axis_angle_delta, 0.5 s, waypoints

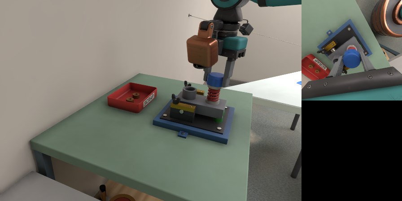R 688 41 986, 0 0 -100, -99 13 0, 49. Camera 467 611 1190, 56 -71 -43, -77 -63 4

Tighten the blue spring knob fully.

position: 0.0 0.1 0.0; rotation: 0.00 0.00 -1.00 72.0; gripper: 3.6
